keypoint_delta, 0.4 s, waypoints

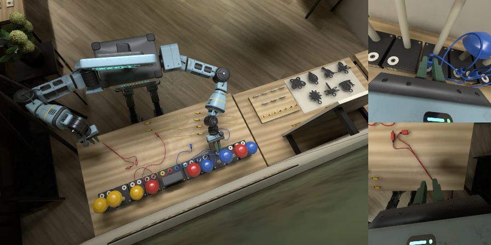R -479 1205 321, 10 98 -16, -85 1 -52, 16. L 293 1330 301, 31 53 -79, -93 1 -36, 13. Base. Camera 2208, 4 94 35, 100 -5 0

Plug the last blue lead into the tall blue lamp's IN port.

R500500500 L500514500512496501488496492 B500500500
